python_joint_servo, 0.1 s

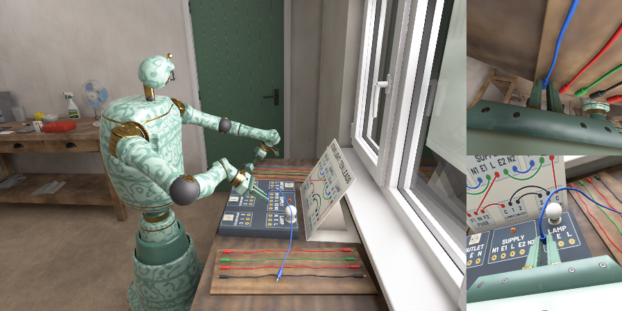R joints 76 34 -96 114 41 -95 -58, 550 -114 125, 79 0 -61, -1 -100 -1, 11. L joints 62 41 -59 47 123 -145 -124, 441 450 25, -57 2 -82, -4 -100 0, 10. Torso joints 314. Base. Camera 623 -1115 717, -17 91 -37, 98 16 -7
right.servo_j([1.334, 0.590, -1.683, 1.990, 0.718, -1.655, -1.008])
right.gripper.move(0.011)
left.servo_j([1.076, 0.710, -1.021, 0.818, 2.152, -2.523, -2.157])
left.gripper.move(0.010)
torso.move(0.314)
base.move(0.000, 0.000, 0.000)

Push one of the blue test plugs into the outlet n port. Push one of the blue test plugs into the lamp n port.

right.servo_j([1.293, 0.591, -1.721, 1.937, 0.567, -1.579, -0.997])
right.gripper.move(0.000)
left.servo_j([1.075, 0.710, -1.020, 0.816, 2.150, -2.521, -2.160])
left.gripper.move(0.000)
